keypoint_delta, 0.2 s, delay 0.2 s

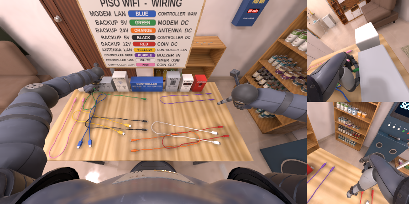R 422 460 328, -3 94 34, 100 0 10, 72, tips 15 -12 123, 15 106 124, 6 43 74, -10 40 66, -21 39 60. L -449 588 521, -5 99 16, 97 0 25, 0, tips 17 -36 105, 20 -57 107, 6 -45 63, -10 -43 56, -22 -42 51. Base. Head 0 54. Camera 623, 0 81 58, 100 0 0

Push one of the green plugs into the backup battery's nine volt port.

R500500500505500500496500499t500500500i500500500m500500500r500500500l500500500 L499502504500500500500500500t502490495i501510495m500500500r500500500l500500500 B500500500 E500500
